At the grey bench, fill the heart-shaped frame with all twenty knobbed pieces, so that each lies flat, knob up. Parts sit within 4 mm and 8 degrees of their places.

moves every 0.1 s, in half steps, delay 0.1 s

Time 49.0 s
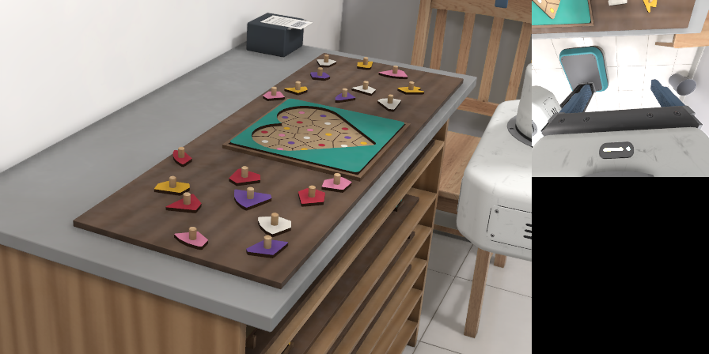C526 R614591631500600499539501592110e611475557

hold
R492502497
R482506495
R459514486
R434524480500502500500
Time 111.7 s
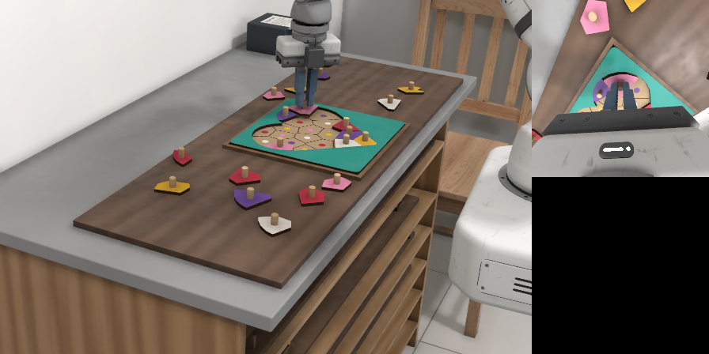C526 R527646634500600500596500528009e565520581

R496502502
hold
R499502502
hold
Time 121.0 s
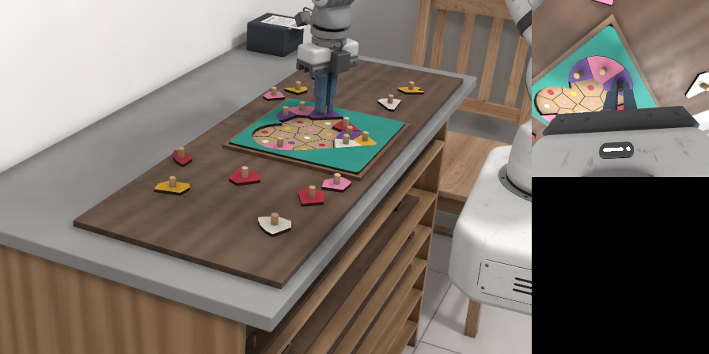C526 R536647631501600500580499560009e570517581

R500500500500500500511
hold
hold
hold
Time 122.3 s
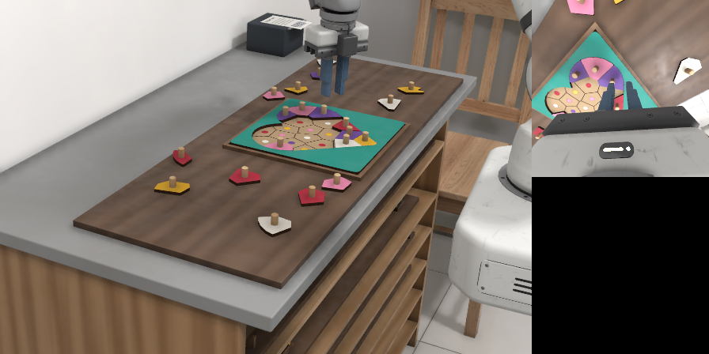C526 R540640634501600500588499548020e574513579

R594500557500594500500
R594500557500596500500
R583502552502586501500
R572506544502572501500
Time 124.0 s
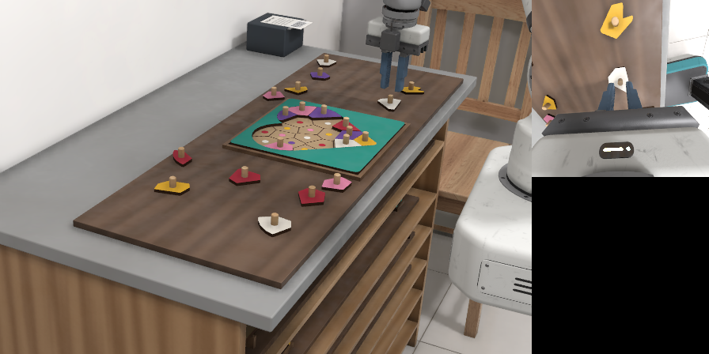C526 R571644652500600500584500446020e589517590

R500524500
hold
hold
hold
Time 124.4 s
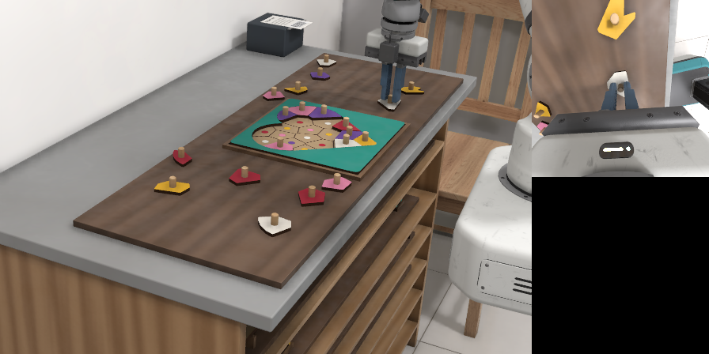C526 R571649652500600500584500446010e588520593

R500500500500500500497
hold
hold
R500488500
R501476498
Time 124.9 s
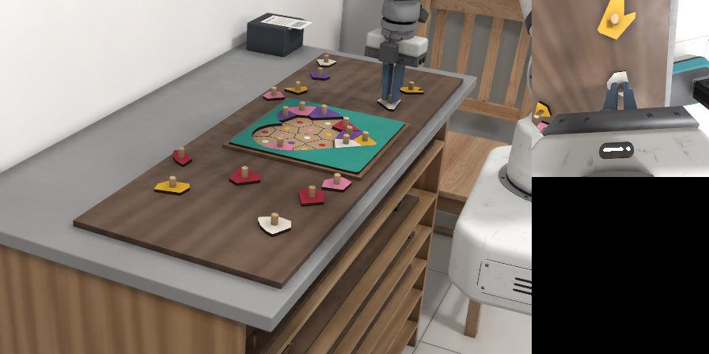C526 R571649652500600500584500446009e588520593

R499458497500498500500
R496450495500492500500
R486456488500476500500
R476474479500458500500
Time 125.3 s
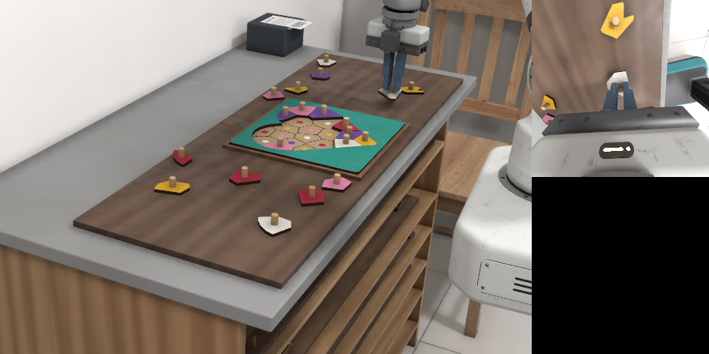C526 R571642652500600500585500448009e589516589

R464490468500434500500
R453496459500418500500
R447500450500406500500
R444500447500400500500
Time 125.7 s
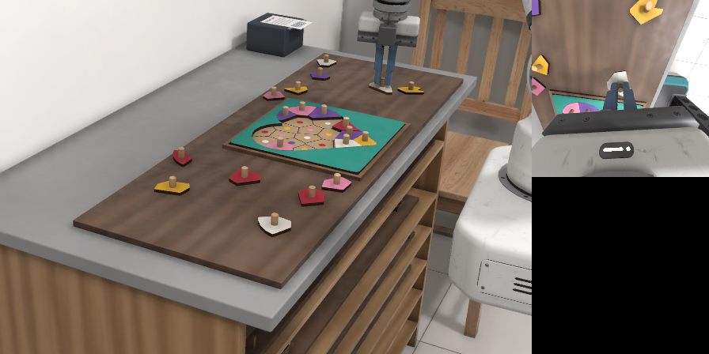C526 R564638646500600500599500486009e586513584

R443500449500396500500
R443500449499396497500
R444500450501396498500
R445500449500398500500
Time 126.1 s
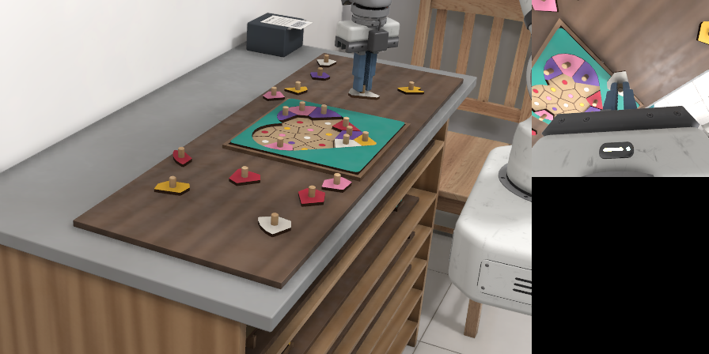C526 R553638636501600500585500553009e581511579

R447500450499400502500
R448500452498404499500
R455506460500420500500
R466510468500438500500
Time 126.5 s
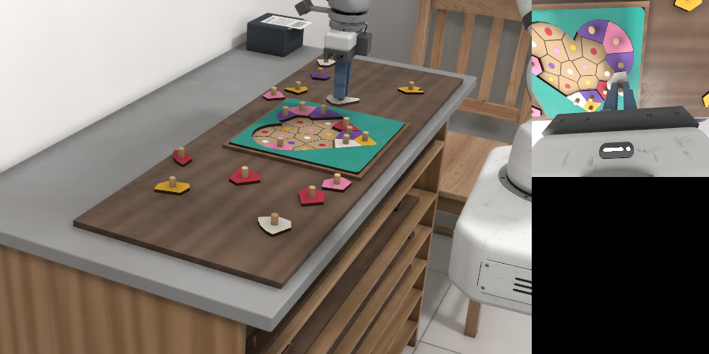C526 R542638626500600500531500595009e575509574

R480520479500460500500
R490528490500478500500
R495528497
R498520499
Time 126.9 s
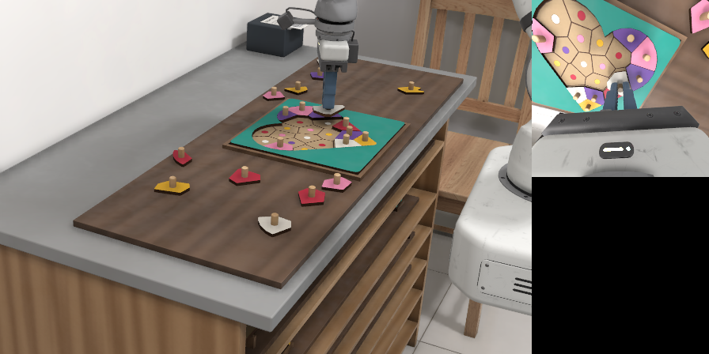C526 R537642621501600500500500600009e571511574

hold
hold
hold
hold
hold
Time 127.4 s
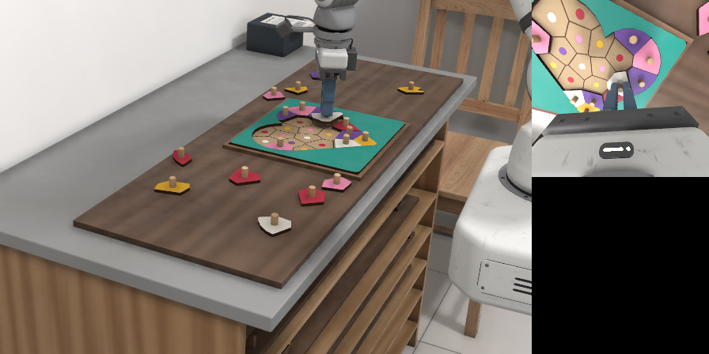C526 R537645621500600500499500600009e570512575

R502502501
R502504501
R502508501
R500508500
R502508501
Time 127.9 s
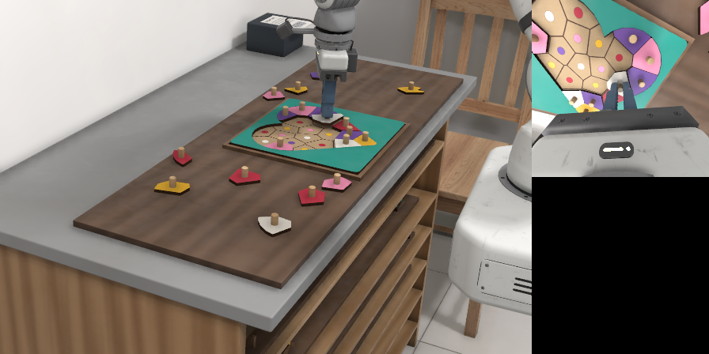C526 R537646622500600500499500600009e570512575

R505504503
R507502504
R503502502
R502502501
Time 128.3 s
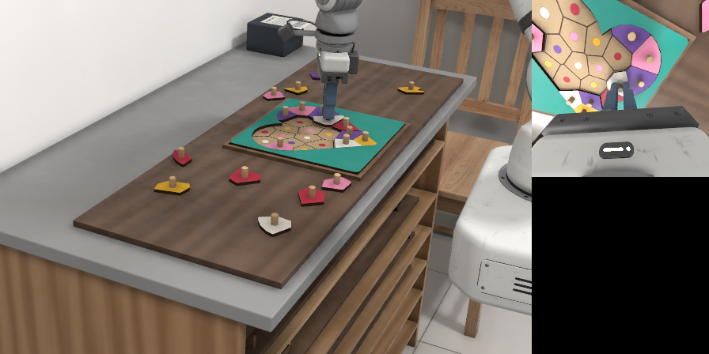C526 R538647622500600500499500600009e570513576

R500504500
hold
hold
hold
R500500500500500500511
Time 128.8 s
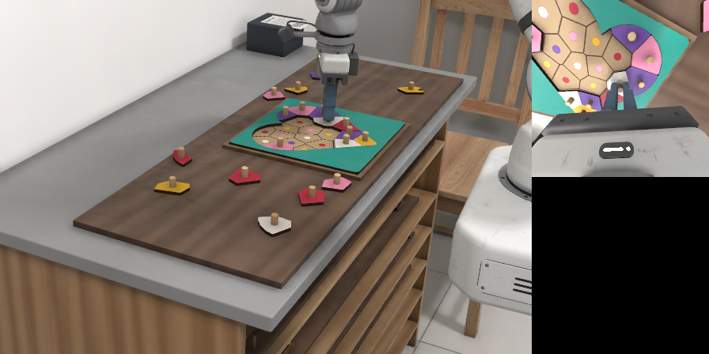C526 R538647622500600500499500600009e570513576

hold
hold
hold
R500494500
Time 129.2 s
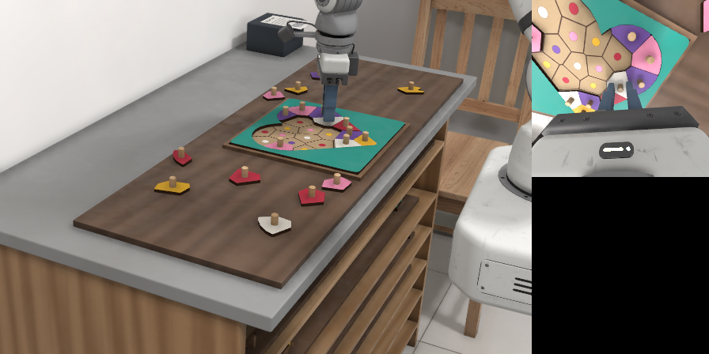C526 R538647622500600500499500600020e570513576

R500482500
R498470499
R492462494
R477466484
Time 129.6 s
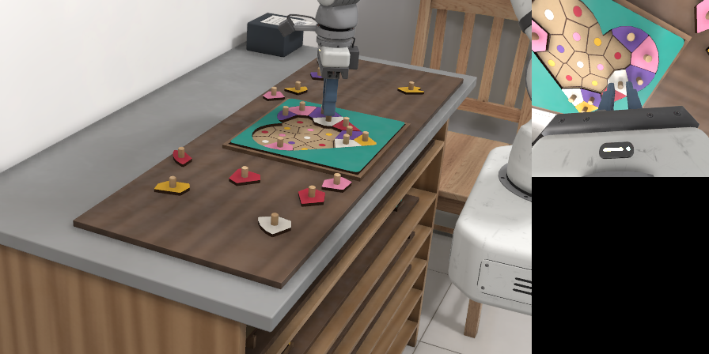C526 R538643622500600500499500600020e571512575

R457480471
R432494454
R409500438
R394500428500498500500
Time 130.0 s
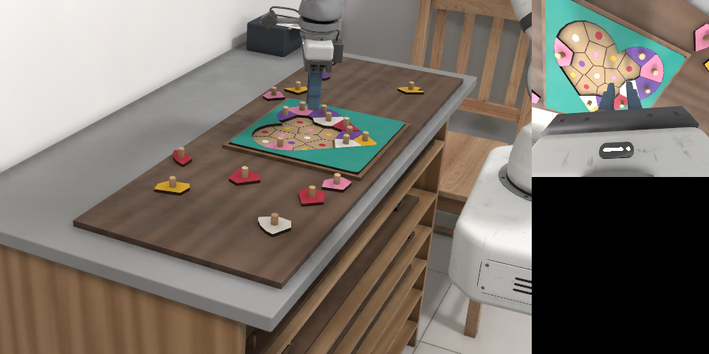C526 R527640615501600500499500600020e568510570

R387500424
R386500423499498502500
R384500421
R384498421499498502500
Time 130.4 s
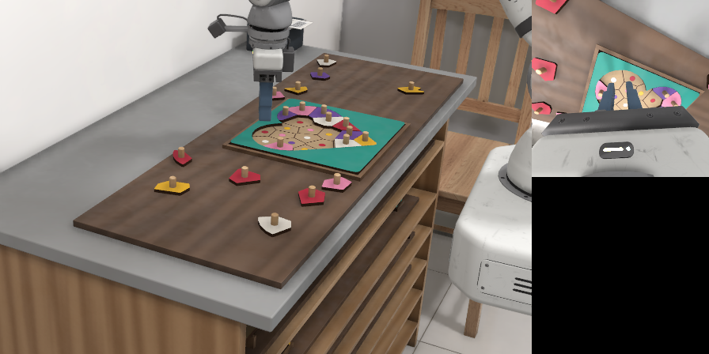C526 R505640600501600501498499600020e557512562

R386500423
R394502428
R407504437499498502500
R429506452
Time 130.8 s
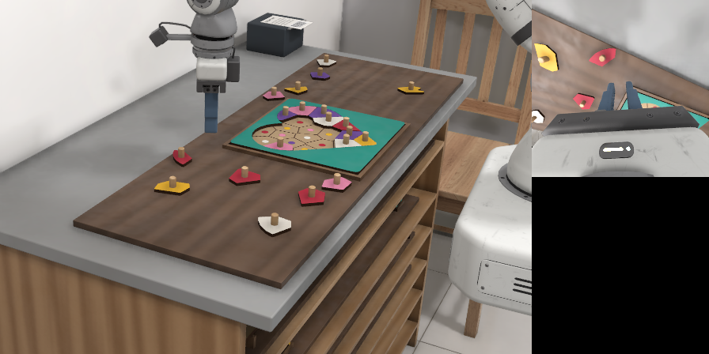C526 R483640585501600500497500600020e546518555

R453508470
R475508483
hold
hold
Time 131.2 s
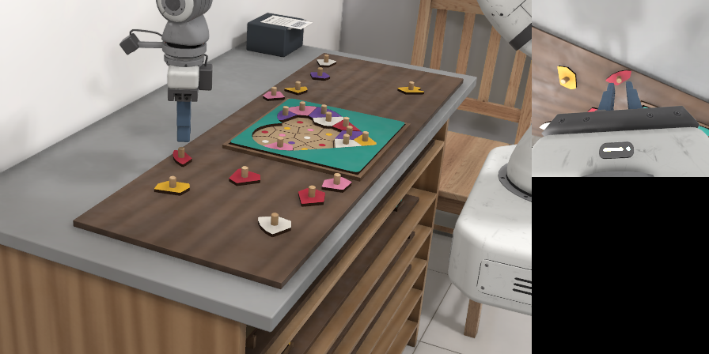C526 R474642580500600500497500600020e540522551

hold
hold
R497512501
R494524498
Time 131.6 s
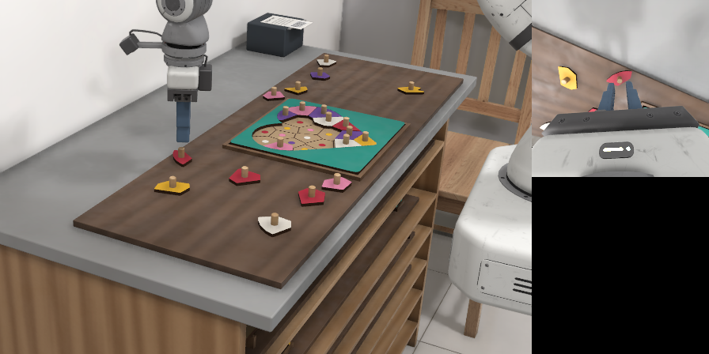C526 R474642580500600500496500600020e540522551

R494536498
R497534498500500500489
R500522500
R500510500
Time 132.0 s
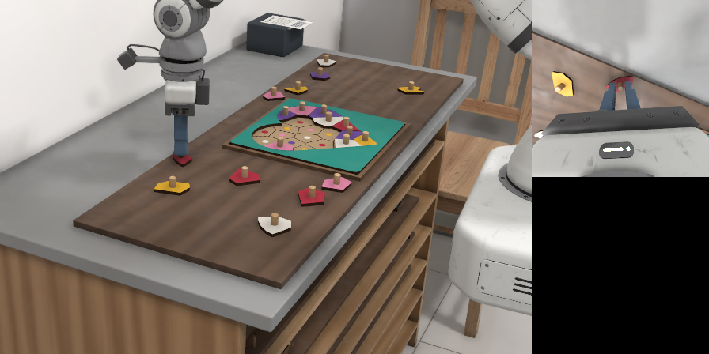C526 R473648579500600500497500600012e537526552

R500502500500500500497
hold
hold
R502490501
R502478501
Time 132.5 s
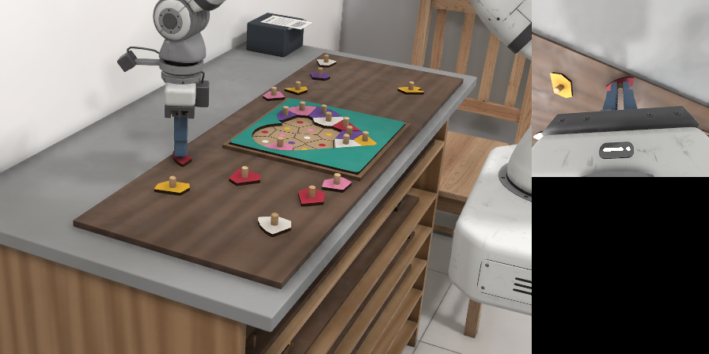C526 R473649579500600500497500600009e536526552

R503460502500502500500
R508450506500506500500
R520458516500516500500
R536474529500528500500
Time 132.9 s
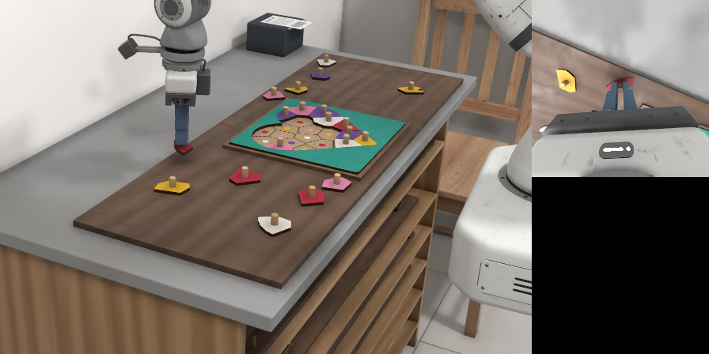C526 R474642580500600500498500600009e539523552

R556490545500544500500
R572496561500558500500
R584500569500566500500
R586500573498568499500
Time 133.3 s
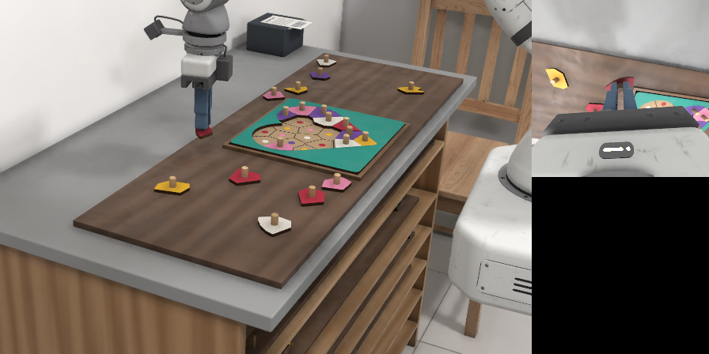C526 R484639588500600500526500597009e546518555

R586500573500568500500
R584500569501566498500
R570504557501556498500
R552510545500542500500
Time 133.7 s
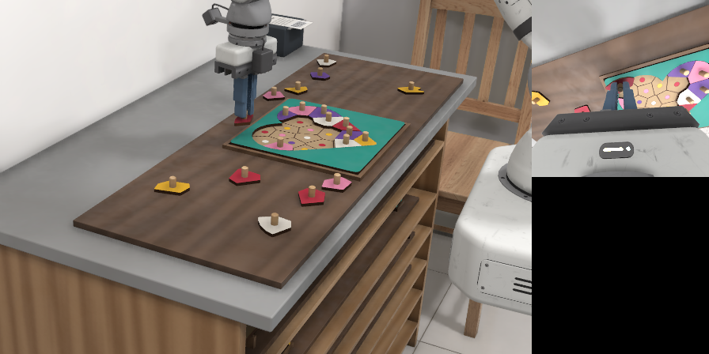C526 R501639602500600500567500574009e554514562

R533520527500526500500
R519528515500514500500
R505526506501506498500
R502518501
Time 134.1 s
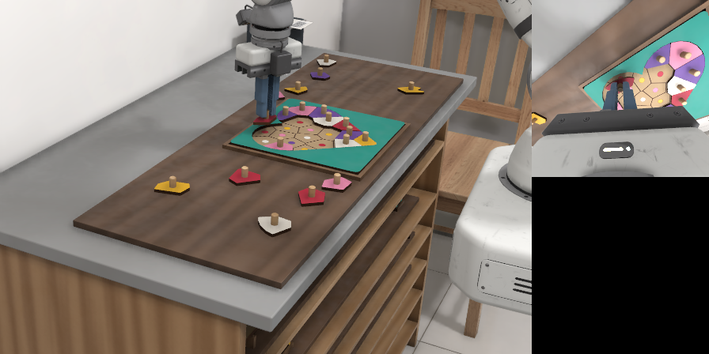C526 R509642609500600500581500558009e557515567

R500508500
hold
hold
hold
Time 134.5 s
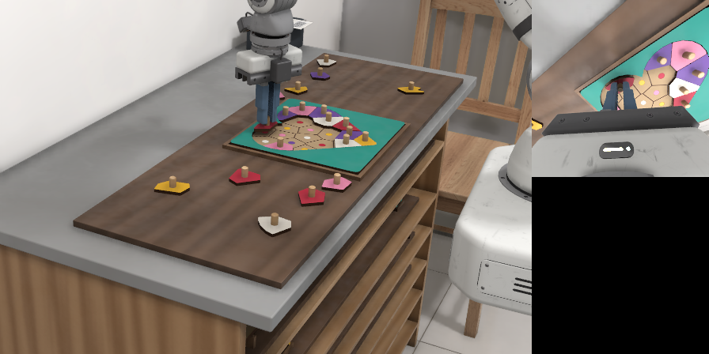C526 R509645609501600500582499557009e556517568

R500500500
R500504500
R498506499
R498508499
R500508500
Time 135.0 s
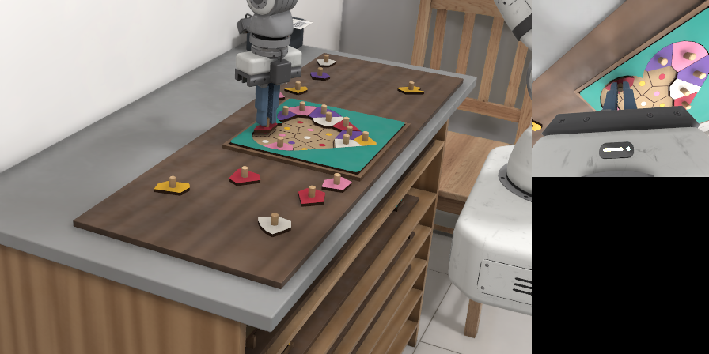C526 R509646609501600500582499558009e555517568

R499506502
R499504502
R499502502
R499502502
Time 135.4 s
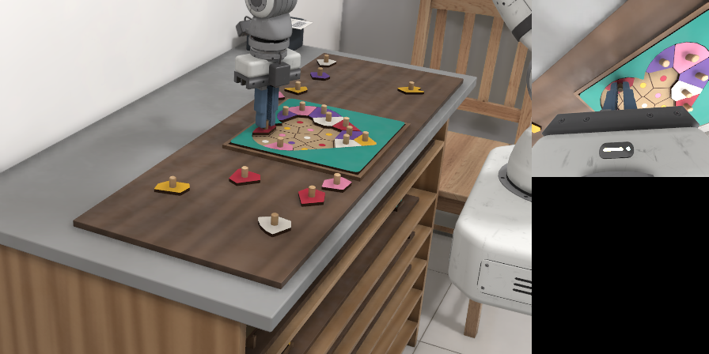C526 R509647609501600500582499558009e555518569

R499502502
R500502500
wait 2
R500502500500500500511
hold
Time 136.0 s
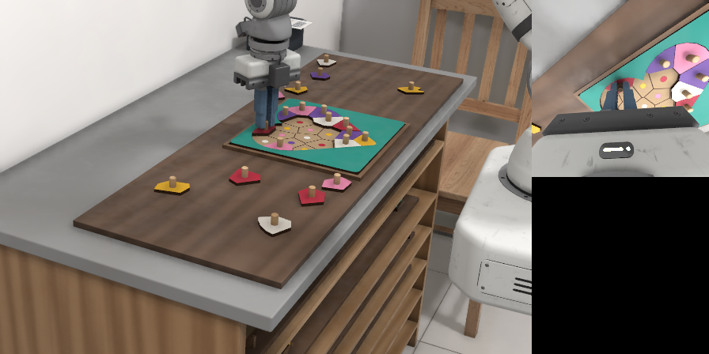C526 R508647610501600500582499558009e555518569

hold
hold
R500494500
R500482500
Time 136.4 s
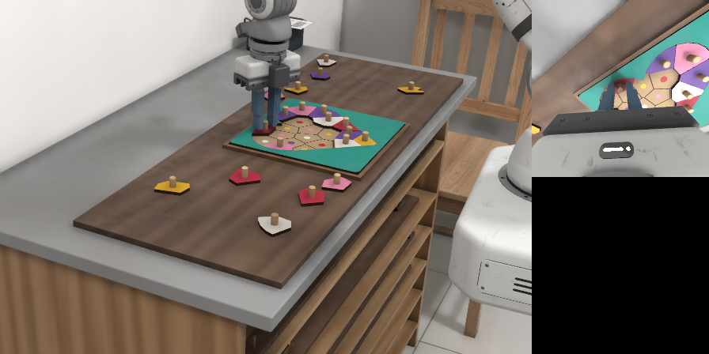C526 R508648610501600500582499558020e554518569

R502470497
R505460489500496500500
R507466471500488500500
R514480447500478500500
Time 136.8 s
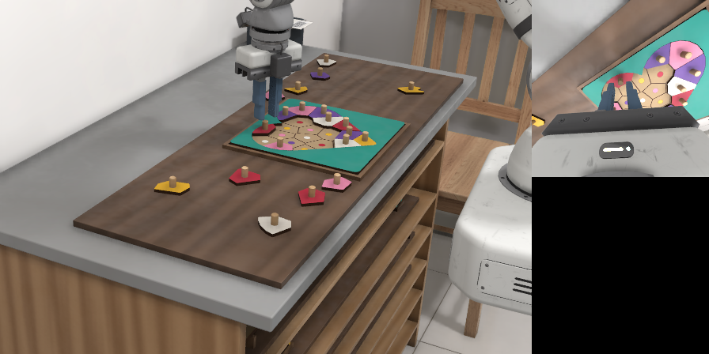C526 R509641608501600500581499559020e557515567

R525494418500466500500
R531498393500456500500
R537498375500448500500
R539500364498444499500
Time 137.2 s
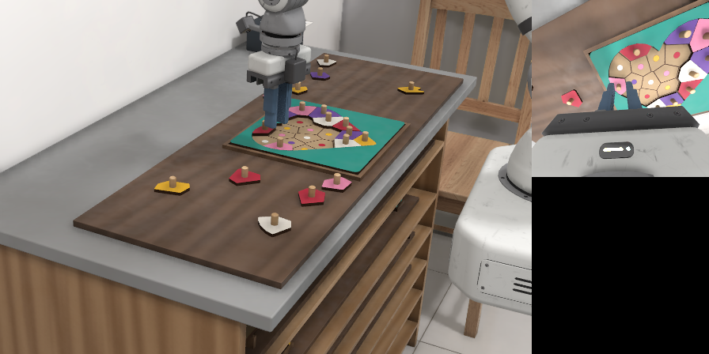C526 R514640591500600501564499577020e560508558

R540500363498444499500
R540500363498444499500
R536502372500448500500
R532504389500454500500
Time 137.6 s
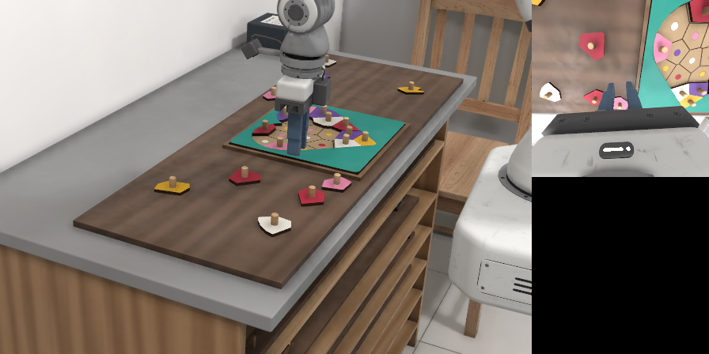C526 R522640564501600501530499596020e564501545

R523506416498464499500
R517508444497476501500
R509508470497488501500
R503504488
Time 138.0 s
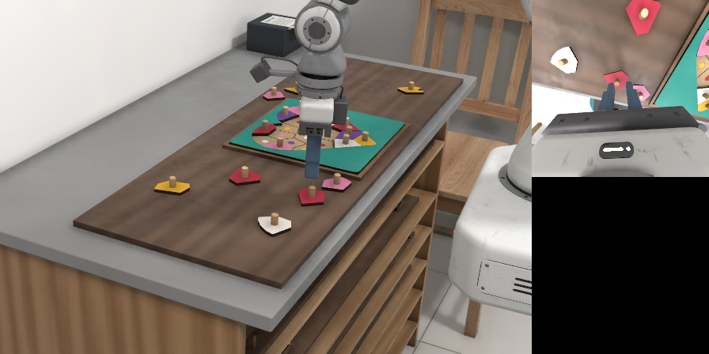C526 R526641548500600500507500600020e565499536

hold
hold
R500512500
R498526499
R498534499
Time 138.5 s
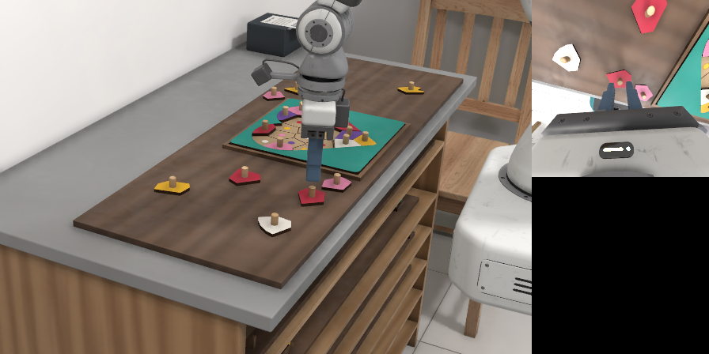C526 R526642548500600500507500600020e565499535

R498532499500500500489
R502522501
R502512501
R500504500500500500497
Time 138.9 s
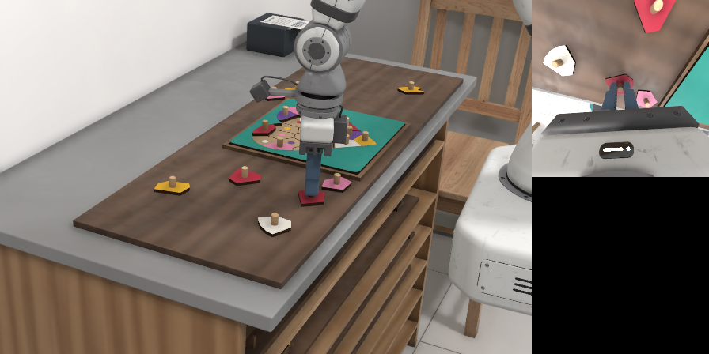C526 R526648547500600500507500600010e559502537

hold
hold
R500492500
R502478501
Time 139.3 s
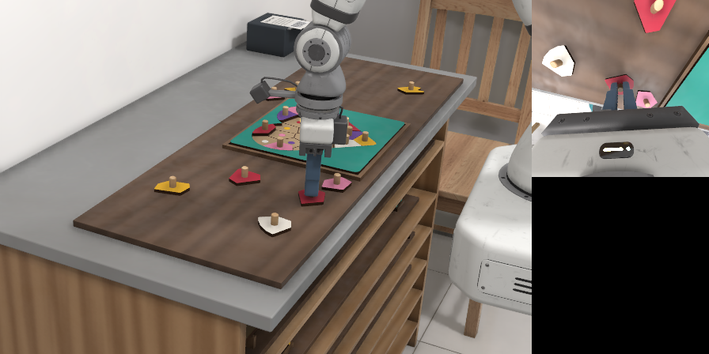C526 R526648547500600500507500600009e559503537

R501460503
R500450510500504500500
R500458529500510500500
R500472550500516500500
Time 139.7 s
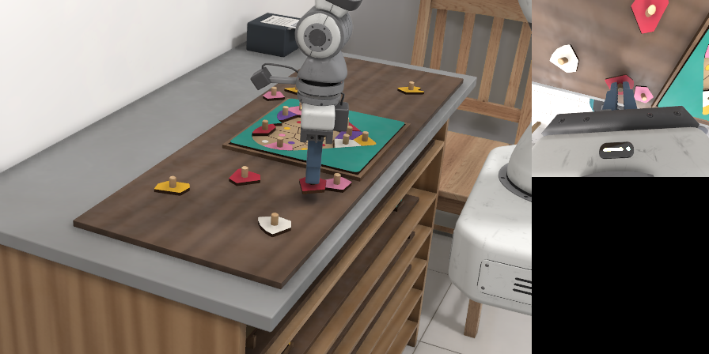C526 R526642548500600500508500600009e565499536

R498488578500526500500
R496496599500532500500
R497500614501538498500
R497500621501540498500
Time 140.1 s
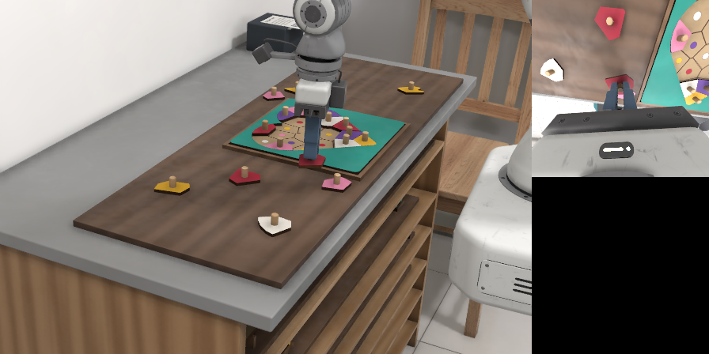C526 R526638562500600499524501597009e568499542

R498500624503540499500
R498500624502540501500
R496498623502542501500
R497498621500542500500
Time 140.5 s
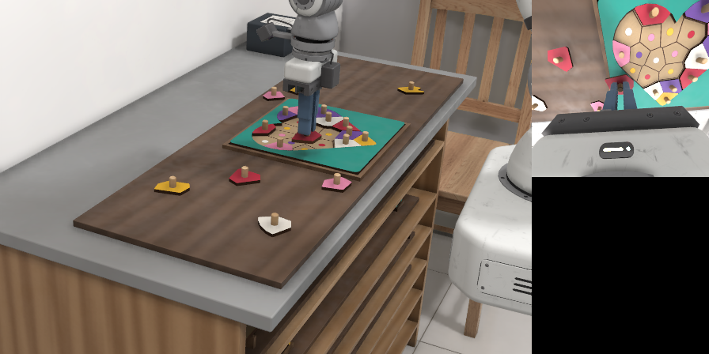C526 R525638586500600500549500587009e567503554

R498500620501540498500
R497500614501536498500
R498504595502532501500
R498510574502524501500
